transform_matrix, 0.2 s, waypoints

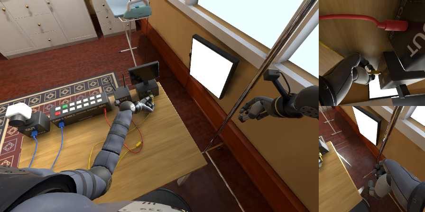R 474 -232 1004, -13 51 -85, 88 -33 -34, 11, tips 17 28 106, 17 66 108, 6 43 74, -10 40 66, -22 39 59. L 656 166 800, 96 -28 -6, 11 18 98, 0, tips 9 -37 124, 16 -56 126, 7 -45 63, -10 -43 57, -22 -42 51. Base. Head 12 53. Camera 141 -16 1449, 58 15 -80, 21 -98 -2
right matrix: 0.453 0.881 -0.133 0.474 0.794 -0.332 0.509 -0.232 0.405 -0.337 -0.850 1.004; gripper: 0.011; thumb: 0.017 0.028 0.106; index: 0.017 0.066 0.108; middle: 0.006 0.043 0.074; ring: -0.010 0.040 0.066; little: -0.022 0.039 0.059
left matrix: 0.261 0.113 0.959 0.656 0.944 0.178 -0.278 0.166 -0.202 0.978 -0.061 0.800; gripper: 0.000; thumb: 0.009 -0.037 0.124; index: 0.016 -0.056 0.126; middle: 0.007 -0.045 0.063; ring: -0.010 -0.043 0.057; little: -0.022 -0.042 0.051
base: 0.000 0.000 0.000
head: 0.216 0.926

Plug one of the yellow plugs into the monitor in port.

right matrix: 0.454 0.880 -0.138 0.475 0.797 -0.331 0.506 -0.232 0.400 -0.339 -0.852 1.003; thumb: 0.016 0.028 0.106; middle: 0.006 0.044 0.073; ring: -0.010 0.040 0.065; little: -0.021 0.039 0.060
left matrix: 0.263 0.109 0.959 0.652 0.945 0.170 -0.278 0.163 -0.193 0.979 -0.058 0.801; thumb: 0.016 -0.055 0.118; index: 0.019 -0.037 0.119; little: -0.021 -0.042 0.051
base: 0.000 0.000 -0.001
head: 0.209 0.924
